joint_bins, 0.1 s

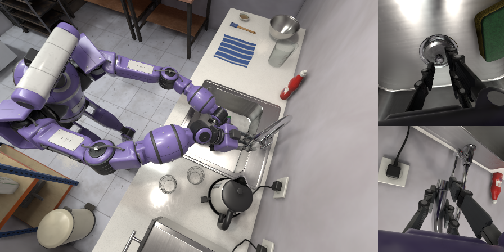R joints 127 31 -87 50 -113 35 -137, 925 125 1144, 82 34 -47, -38 92 -1, 22. L joints 92 46 -61 41 -109 61 -157, 832 281 780, 32 3 -95, -10 100 0, 30. Torso joints 403. Camera 779 -197 1844, -16 38 -91, 91 42 1

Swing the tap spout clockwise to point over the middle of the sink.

128 128 128 128 128 128 128 29 128 128 128 128 128 128 128 60 128
